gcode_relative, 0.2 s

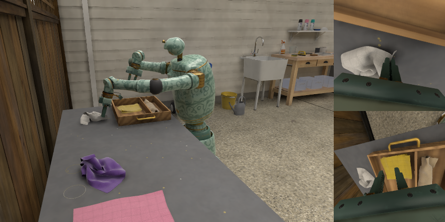R 503 -84 172, 34 8 -94, -94 0 -34, 29. L 732 159 42, 29 -1 -96, 1 100 0, 2. Base. Camera 805 1618 563, -31 -89 -33, -95 32 0

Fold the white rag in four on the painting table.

T2 G91 G1 X-0.5 Y28.6 Z2.5 A0.0 B0.0 C0.0 S3.1
